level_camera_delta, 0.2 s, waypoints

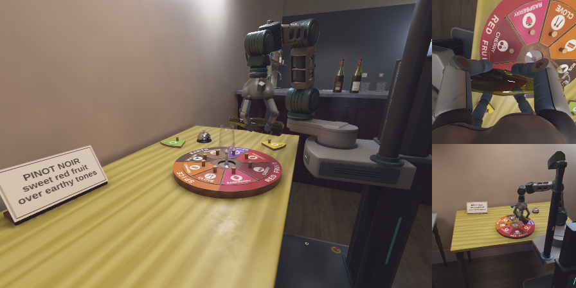R 144 166 724, 4 100 0, -64 3 77, 61, tips 0 -43 157, 33 0 157, 0 37 157, -48 0 157. Base. Camera 342, 0 31 95, 100 0 0

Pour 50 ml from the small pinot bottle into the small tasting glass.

R500498500500500492485t500518495i473500488m502470487r530500490 B500500500
